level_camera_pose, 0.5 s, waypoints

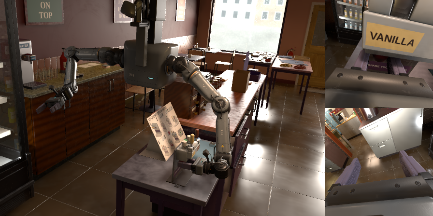R -644 599 1618, -30 24 -92, -91 22 36, 94. L 147 749 1365, -91 7 40, 40 0 92, 42. Base. Camera 860, 2 32 95, 100 -6 0
R339650655470524408409522536094 L537687591409507540540500592042 B500500500

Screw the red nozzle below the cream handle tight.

L538687594408507540540500592042 B500500499
